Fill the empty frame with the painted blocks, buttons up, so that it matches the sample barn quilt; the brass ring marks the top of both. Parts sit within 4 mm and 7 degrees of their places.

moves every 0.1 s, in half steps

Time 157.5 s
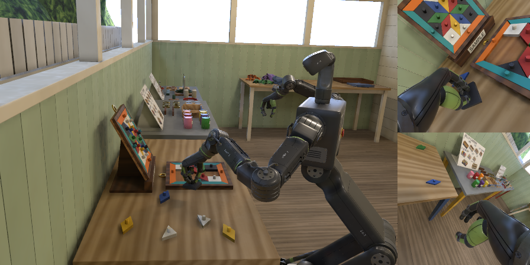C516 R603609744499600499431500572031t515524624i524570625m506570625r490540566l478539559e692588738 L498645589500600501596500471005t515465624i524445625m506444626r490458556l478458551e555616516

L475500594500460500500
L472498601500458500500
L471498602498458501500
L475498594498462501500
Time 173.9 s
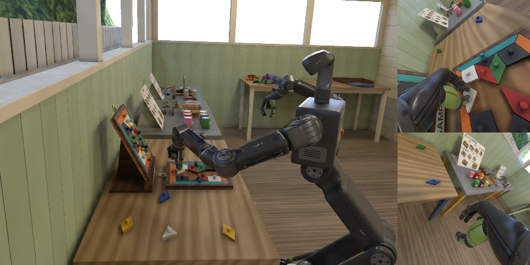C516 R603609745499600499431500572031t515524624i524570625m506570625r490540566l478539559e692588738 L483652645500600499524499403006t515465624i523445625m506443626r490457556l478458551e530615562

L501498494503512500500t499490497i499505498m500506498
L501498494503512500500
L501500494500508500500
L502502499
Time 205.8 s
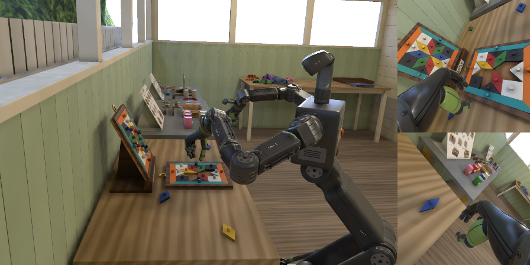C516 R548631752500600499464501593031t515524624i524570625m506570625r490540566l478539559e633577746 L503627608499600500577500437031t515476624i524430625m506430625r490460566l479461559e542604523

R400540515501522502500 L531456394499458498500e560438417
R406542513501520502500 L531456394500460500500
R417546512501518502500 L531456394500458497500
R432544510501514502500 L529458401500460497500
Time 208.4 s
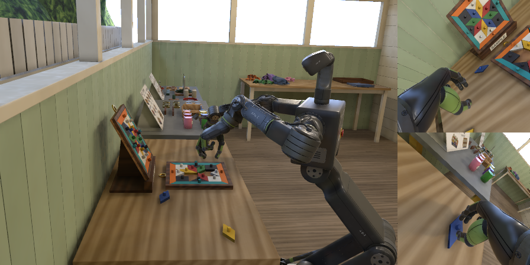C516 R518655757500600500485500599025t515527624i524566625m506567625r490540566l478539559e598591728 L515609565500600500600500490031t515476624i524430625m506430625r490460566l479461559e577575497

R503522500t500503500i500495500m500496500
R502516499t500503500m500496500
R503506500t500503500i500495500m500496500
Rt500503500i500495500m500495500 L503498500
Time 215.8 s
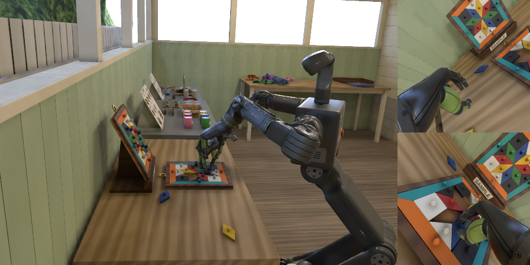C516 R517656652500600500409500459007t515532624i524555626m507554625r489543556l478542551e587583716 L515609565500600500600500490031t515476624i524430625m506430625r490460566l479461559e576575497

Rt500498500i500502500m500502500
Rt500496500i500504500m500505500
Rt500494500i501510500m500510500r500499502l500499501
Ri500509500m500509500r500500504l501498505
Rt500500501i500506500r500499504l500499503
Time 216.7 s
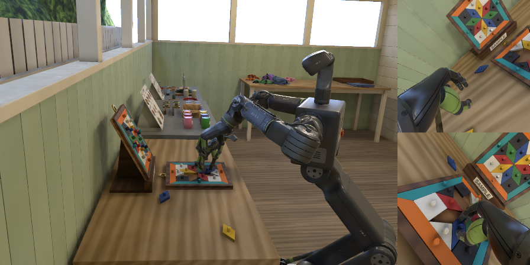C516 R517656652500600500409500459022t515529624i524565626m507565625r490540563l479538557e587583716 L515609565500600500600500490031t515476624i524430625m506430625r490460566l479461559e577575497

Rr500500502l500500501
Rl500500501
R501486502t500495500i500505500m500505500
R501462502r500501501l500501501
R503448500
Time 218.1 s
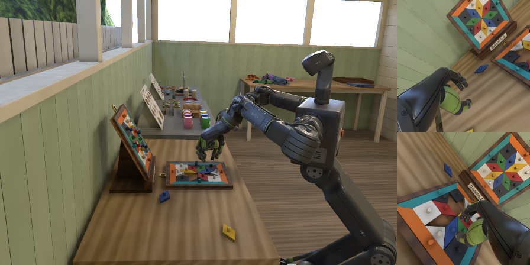C516 R517644651500600501409500458031t515524624i524570626m507570625r490540566l478539559e588577717 L515609565500600500600500491031t515476624i524430625m506430625r490460566l479461559e577575497

B504492520
B506488531
B509485540
B511481548
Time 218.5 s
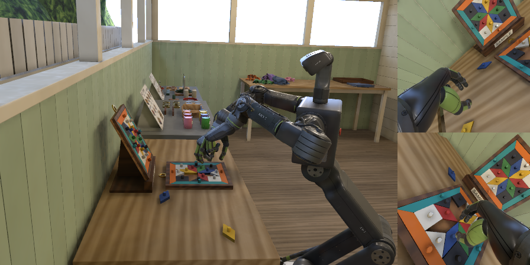C516 R514644646500600500413500451031t515524624i524570626m507570625r490540566l478539559e580577718 L520609560500600500600500499031t515476624i524430625m506430625r490460566l479461559e587576498

B513478557
B514476563
B516474569
B517471574
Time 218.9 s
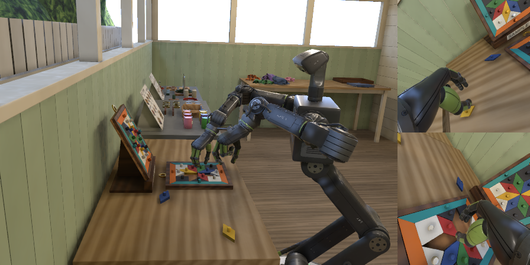C516 R509644635500600500424500435031t515524624i524570626m507570625r490540566l478539559e560577718 L531609551500600500598500518031t515476624i524430625m506430625r490460566l479461559e609575503

B517471576
B518470578
B518470579
B518470579
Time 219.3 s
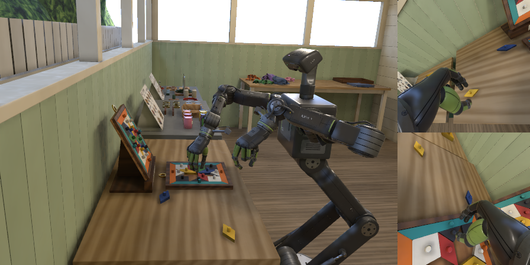C516 R506644621500600500439500421031t515524624i524570626m507570625r490540566l478539559e536577712 L545609544500600500593500538031t515476624i524430625m506430625r490460566l479461559e634575514

B517472575
B517473571
B515475565
B513477560
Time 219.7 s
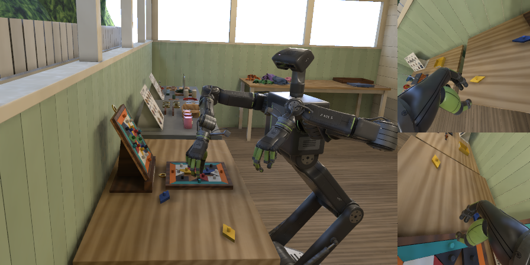C516 R507644605500600500460500408031t515524624i524570626m507570625r490540566l478539559e516577701 L563609539500600500580500560031t515476624i524430625m506430625r490460566l479461559e655575530

B511480552
B510483543
B508487534
B505491524
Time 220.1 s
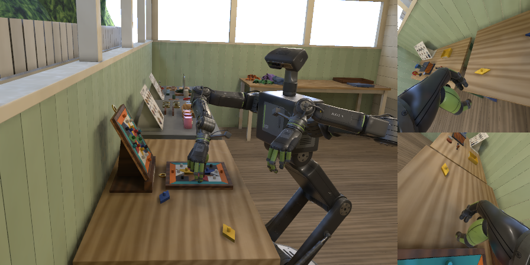C516 R508644596500600500473500404031t515524624i524570626m507570625r490540566l478539559e504577693 L573609539500600500571500570031t515476624i524430625m506430625r490460566l479461559e666575542

B502495514
hold
hold
hold
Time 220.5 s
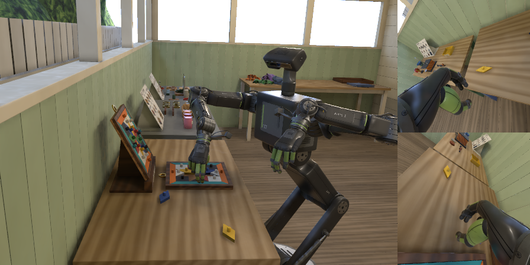C516 R510644594500600500476500403031t515524624i524570626m507570625r490540566l478539559e503577691 L576609539499600500569500572031t515476624i524430625m506430625r490460566l479461559e668575545

hold
hold
hold
hold
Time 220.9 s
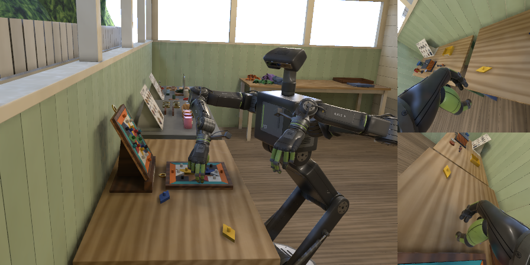C516 R509644594500600500476500403031t515524624i524570626m507570625r490540566l478539559e503577691 L575609539500600500570500572031t515476624i524430625m506430625r490460566l479461559e667575544

R480498498500502500500
R454496493500504500500
R422498485500508500500
R400498480499510498500
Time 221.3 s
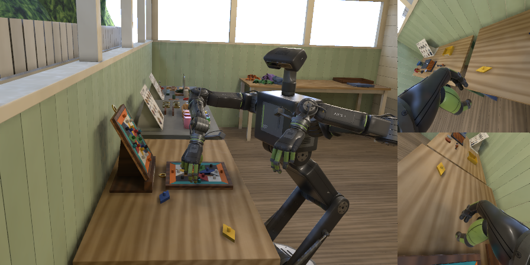C516 R500644592500600500473500404031t515524624i524570626m507570625r490540566l478539559e503579690 L575609539500600500570500572031t515476624i524430625m506430625r490460566l479461559e667575544

R391498479499512498500
R398502481500510500500e512526460
R416516484498508501500e513528459
R439528490498506501500
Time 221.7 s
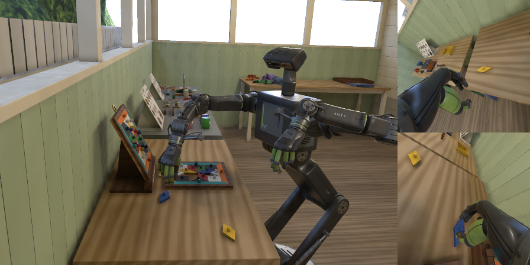C516 R478645587501600500466500406031t515524624i524570626m507570625r490540566l478539559e505585682 L575609539500600500570500572031t515476624i524430625m506430625r490460566l479461559e667575545

R462532494498506501500
R478526497
R490516500
R498510501
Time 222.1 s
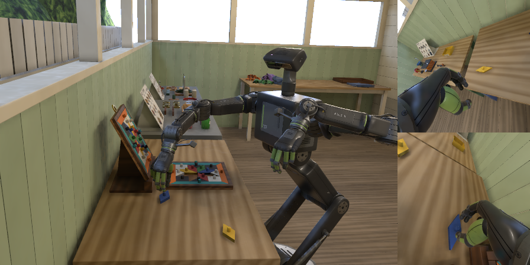C516 R472651585501600499463500407031t515524624i524570626m507570625r490540566l478539559e507591678 L575609539500600500570500572031t515476624i524430625m506430625r490460566l479461559e667575545

hold
hold
R501498502
hold
hold
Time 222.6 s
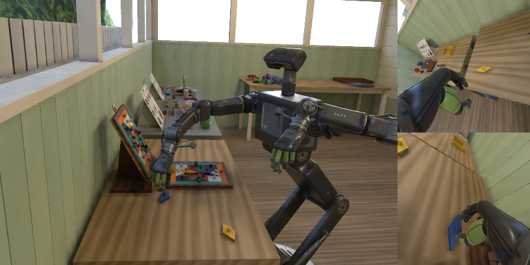C516 R471652585501600499463500407031t515524624i524570626m507570625r490540566l478539559e507591678 L575609539500600500570500572031t515476624i524430625m506430625r490460566l479461559e667575545

hold
R499506506t500505500i500494500m500496500
R499514508
R498520507t500505500i500494500m500496500
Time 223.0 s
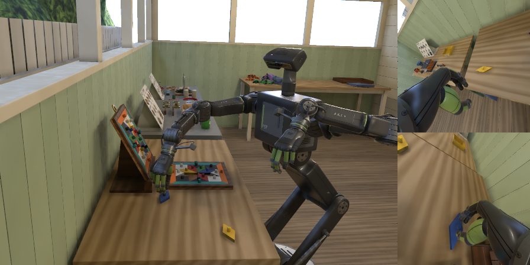C516 R471654586501600499463500407023t515528624i524565626m507567625r490540566l478539559e507592678 L575609539500600500570500572031t515476624i524430625m506430625r490460566l479461559e667575545

R501522504t500504500i500494500m500496500
R501514502t500504500i500494500m500496500
R501506502t500504500i500494500m500496500
Rt500504500i500494500m500495500
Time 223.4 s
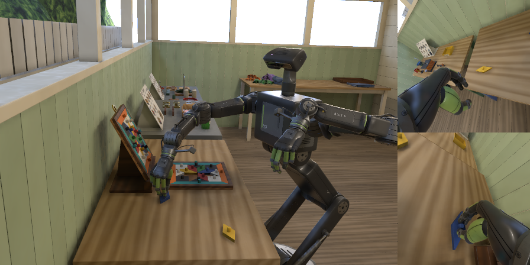C516 R471658586501600499463500407013t515533624i524558626m507562625r490540566l478539559e507595678 L575609539500600500570500572031t515476624i524430625m506430625r490460566l479461559e667575545

Rt500504500i500494499m500495500
R500498503t499500500i500496499m500495500
Ri499499499m500495500
Rt500504499i499498500m499500500
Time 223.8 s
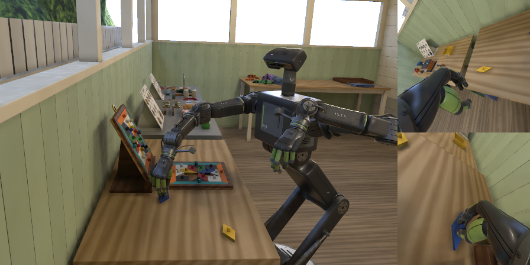C516 R471658586501600499463499407009t515532625i524555625m507557626r490540566l478539559e507595678 L575609539500600500570500572031t515476624i524430625m506430625r490460566l479461559e667575545

Rt501510497i499497499m499499499r500500499l500500499
Rt501511497i499496499r500500497l501500497
Ri499495498m500497498
Rm500496498r500500497l501501497
Rr500500497l501500498
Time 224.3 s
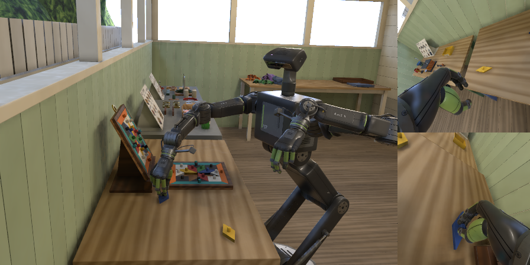C516 R471658586501600499463499407006t515535624i524554625m506558625r490540563l479539557e507595678 L575609539500600500570500572031t515476624i524430625m506430625r490460566l479461559e667575545

R502494503l500500498
R502472503r500500497l500500498
R501450504502502499500
R506442518502508499500r499501497l500501498
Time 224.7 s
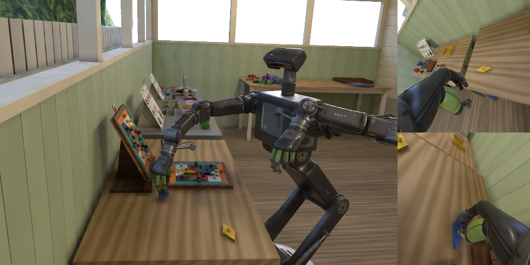C516 R471652586501600500463500407006t515535624i524554625m506558625r491540559l479540554e506592679 L575609539500600500570500572031t515476624i524430625m506430625r490460566l479461559e667575545

R516448536502516499500e483444539 Le500500500
R525460561504528499500t501509497m500495498l500501498
R536472584508538497500t501510497i499495498r500501498
R542484599509546495500l500501499
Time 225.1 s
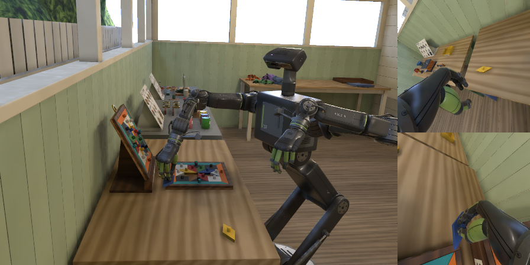C516 R476644598502600503445504416005t515536624i524554625m506558625r490541557l478541552e502578691 L575609539500600500570500572031t515476624i524430625m506430625r490460566l479461559e667575545

R547494608511552494500r500501499
R548498613509554493500r500502499e498456562
R547498611509554493500
R541498600509548493500
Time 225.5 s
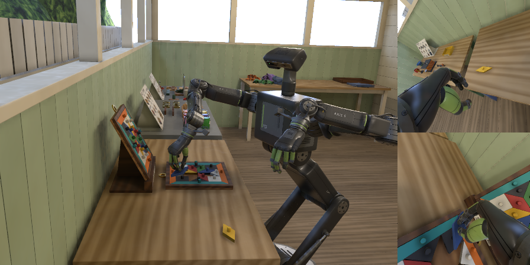C516 R485644620508599507420510441005t515536624i524553625m506558625r490543556l478542551e502569707 L575609539500600500570500572031t515476624i524430625m506430625r490460566l479461559e667575545

R536500584507540492500
R528500567505532493500
R521502552506526495500e503490520
R514504534505516496500e503492510
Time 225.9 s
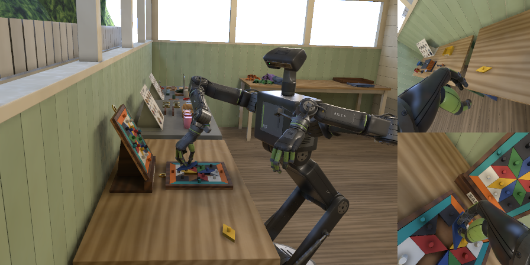C516 R493644638515599508407517468005t515536624i524553625m506558625r490543556l478542551e502567715 L575609539500600500570500572031t515476624i524430625m506430625r490460566l479461559e667575545

R509510521503508498500
R503518510502504499500
R501522504
R500518503
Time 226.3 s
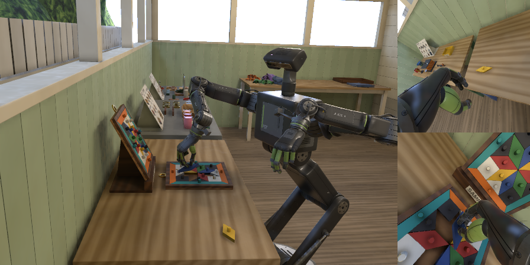C516 R494647640516598509406518472005t515536624i524553625m506558625r490543556l478542551e502568715 L575609539500600500570500572031t515476624i524430625m506430625r490460566l479461559e667576544

R500510503
R501504502
hold
hold
hold
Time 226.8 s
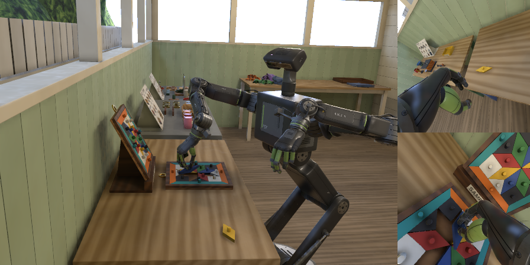C516 R494649640516598509406518472005t515536624i524553625m506558625r490543556l478542551e502569715 L575609539500600500570500572031t515476624i524430625m506430625r490460566l479461559e667576544

hold
R501504502
R501510502500502500500
R497512500
R493510498
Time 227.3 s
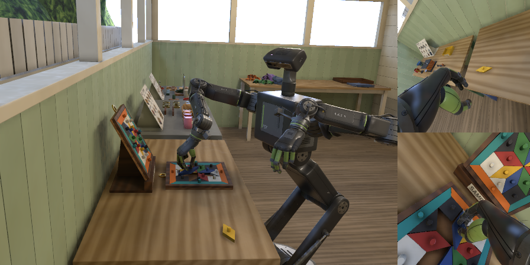C516 R494651640516598509405518473005t515536624i524553625m506558625r490543556l478542551e501570714 L575609539500600500570500572031t515476624i524430625m506430625r490460566l479461559e667576544

R490508497t502509498m500494498
R490508497500500503500
R494508499496500508500
R500506503494500512500
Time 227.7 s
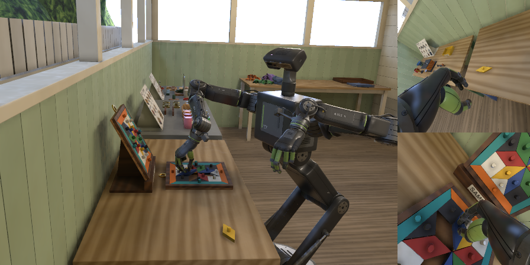C516 R492654639514599508405515473005t515536624i524553625m506558625r490543556l478542551e501572713 L575609539500600500570500572031t515476624i524430625m506430625r490460566l479461559e667576544

R507508505492500516500e498504501
R509508505491500517500t501506498i499497499m500496497e498506501
R509508505491500515500r500499501e498506504
R506510508495500509500t501507498m500495498e500506500
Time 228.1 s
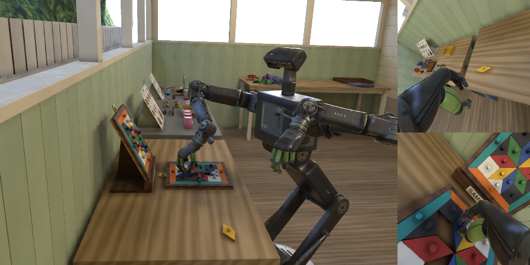C516 R493656639502600502404503472005t515535624i524553625m506558624r490543556l478542551e501573713 L575609539500600500570500572031t515476624i524430625m506430625r490460566l479461559e667575545

Ri499498499m500496498e500504500
Rt501507498l500500501
Ri499497499m499495498
hold
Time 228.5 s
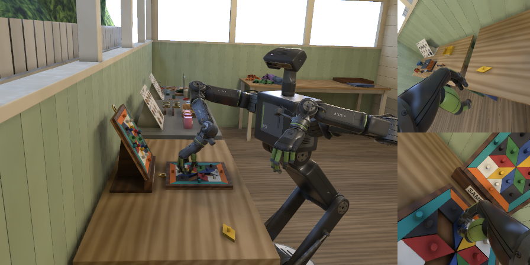C516 R493656640500600501404501472006t515536624i524554625m506558625r490542557l478542552e501574713 L575609539500600500570500572031t515476624i524430625m506430625r490460566l479461559e667576545

hold
R501500502498498501500
R500500500t501508498
R500498500500496500500l501500499
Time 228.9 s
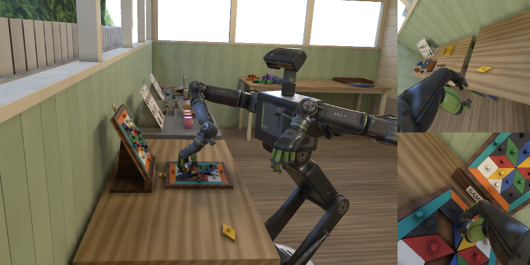C516 R493656640500600501404500471005t515536624i524553625m506558625r490542557l478542552e501574714 L575609539500600500570500572031t515476624i524430625m506430625r490460566l479461559e667576544

Ri499496499m500495498
Ri499497499r500501499
Rt501506498
R500500503r499500500l500500501
Rm500496498
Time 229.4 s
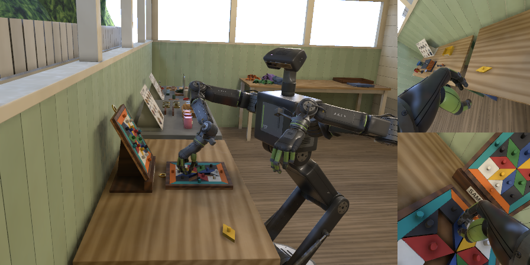C516 R493656639500600501405500470005t515535624i524553625m506558625r490543556l478542551e501574714 L575609539500600500570500572031t515476624i524430625m506430625r490460566l479461559e667576545

Rr500499501
hold
Rt501505499i500498500m500497499
Rt500502500i500499500m500499500
Rt500499500i500501500m500501500
Rt500497500i500503500m500503500
Rt500495500i500505500m500505500
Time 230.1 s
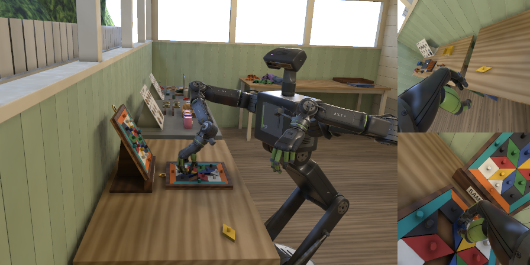C516 R493656639500600501405500470007t515534625i524554625m506559625r490542557l478542552e501574714 L575609539500600500570500572031t515476624i524430625m506430625r490460566l479461559e667576544

Rt500493500i501512500m500507500r500499504l500499501
Rt500493500i500510500m500504500l501497503
Rt500493500i499506500l500499503
Rt501495500i499501500r500500502l500499502
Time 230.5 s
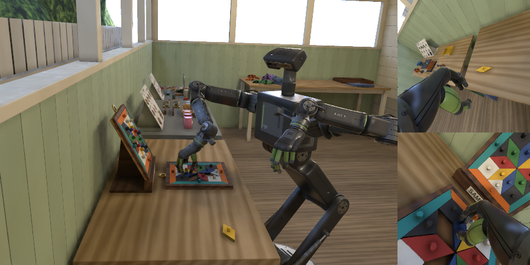C516 R493656640500600501405500470023t515527624i524565625m506565625r490541561l478539555e501574714 L575609539500600500570500572031t515476624i524430625m506430625r490460566l479461559e667576544

Rr500500502l500500502
Rt501499500m501501500r500499505l501499505
Rt500506499i500498499m500499499r500499503l501500504
Rt500511498i500496499m500496499r500500499l501501500
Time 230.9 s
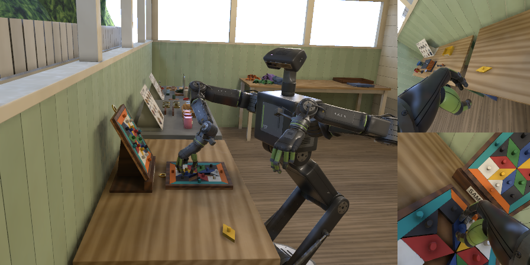C516 R493657640500600501405500470024t515526624i524565625m506565625r490540565l479539559e501574714 L575609539500600500570500572031t515476624i524430625m506430625r490460566l479461559e667576544

R501494502t501511498i499496499m500496499r500500498l501500498
R501476502t500504500i500499500m500499500r500500498l500500498
R498456504t500494501i500505501m500505501r500500501l500500501
R491452517500504500500t499489502i501508501m500508501r500500502l500500502
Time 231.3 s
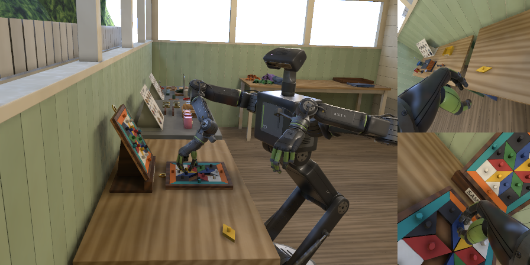C516 R493652640500600501405500470015t515533623i523563625m506563624r490540563l479539557e501571715 L575609539500600500570500572031t515476624i524430625m506430625r490460566l479461559e667576544

R480456536500510500500i500507501e508472539
R464466561500516500500i500504500r500500502e512478557
R450476582500520500500t500498500l500500501e515488574
R441488597499524498500e520500584
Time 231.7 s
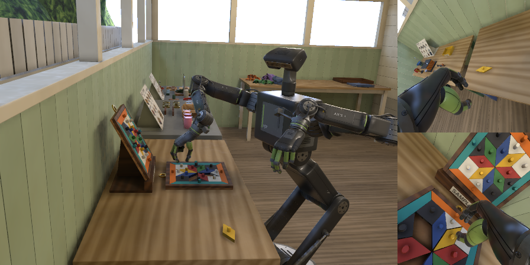C516 R485645652500600501402500480030t515525624i524570625m506570625r490540566l479539559e504567728 L575609539500600500570500572031t515476624i524430625m506430625r490460566l479461559e667575545

R436494606500528500500e524506588
R434498610500528500500e527520586
R434498608500528500500e529532582
R434500610500530500500e530532571
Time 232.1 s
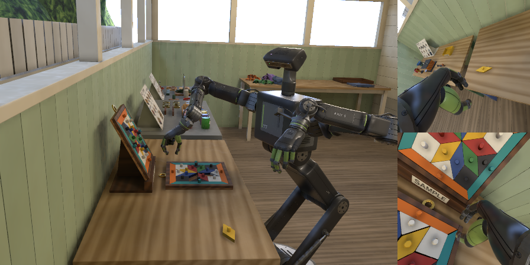C516 R471644675501600500400501501031t515524624i524570625m506570625r490540566l479539560e510571746 L575609539499600500570500572031t515476624i524430625m506430625r490460566l479461559e668575545

R434498610501528502500e531518559
R434498610501528502500e531514552
R434498608500528500500e527514540
R434498608500530500500e524522537
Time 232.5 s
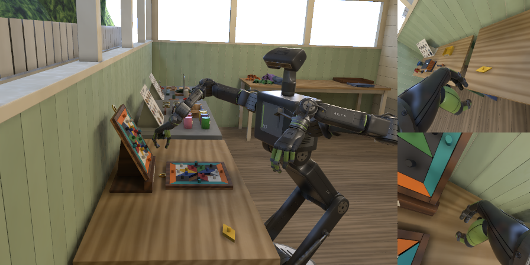C516 R456644698501600499403501523031t515524624i524570625m506570625r490540566l479539560e516575758 L575609539499600500570500572031t515476624i524430625m506430625r490460566l479461559e667576545

R436498609501530502500
R436500609501528502500
R434500610500528500500
R436498609500528500500
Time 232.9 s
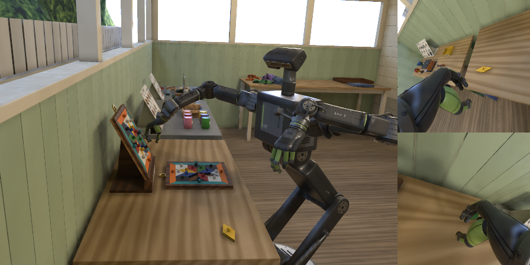C516 R441644722501600499410501543031t515524624i524570625m506570625r490540566l479539560e519579763 L575609539500600500570500572031t515476624i524430625m506430625r490460566l479461559e667575545

R438498605500528503500e495498494
R445498595501526502500
R451498580501522502500
R463516562501516502500
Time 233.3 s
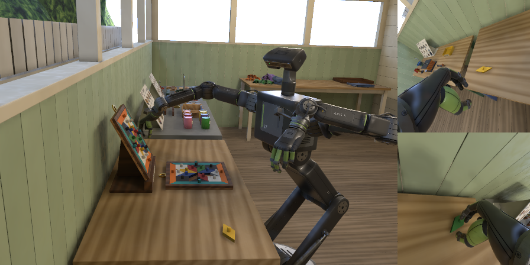C516 R429644743501600498420502560031t515524624i524570625m506570625r490540566l479539560e517579760 L575609539500600500570500572031t515476624i524430625m506430625r490460566l479461559e667575545

R473530547501512502500
R482532529501508502500
R490524516501504502500
R497514505
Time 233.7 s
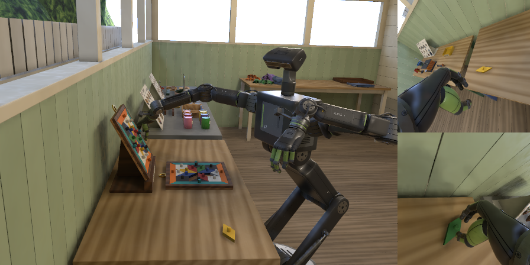C516 R424651750500600499424501565031t515524624i524570625m506570625r490540566l479539560e514583757 L575609539500600500570500572031t515476624i524430625m506430625r490460566l479461559e667575545

R501510502
hold
hold
R500498500
hold
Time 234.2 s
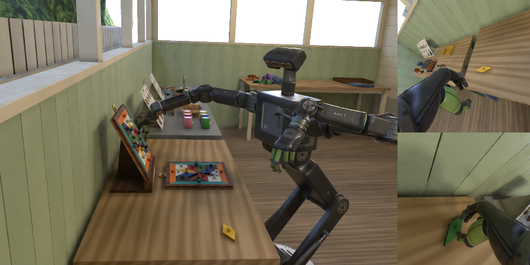C516 R424653751500600499424501565031t515524624i524570625m506570625r490540566l479539560e514583756 L575609539500600500570500572031t515476624i524430625m506430625r490460566l479461559e667575545

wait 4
R503498498
hold
hold
hold
